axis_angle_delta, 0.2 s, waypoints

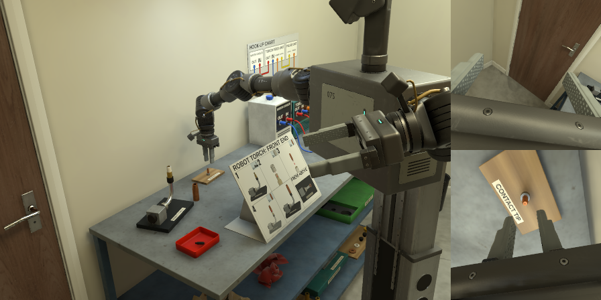R 251 -843 939, 0 0 -100, 36 -93 0, 30. L 458 348 1438, 86 -45 -25, -46 -89 1, 110. Camera 794 858 1688, -32 -87 -37, -93 37 -6

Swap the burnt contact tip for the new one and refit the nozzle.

right position: -0.2 -0.2 -0.1; rotation: -0.98 -0.16 0.09 0.1
left position: -0.1 0.1 0.0; rotation: -0.68 -0.52 -0.51 0.1
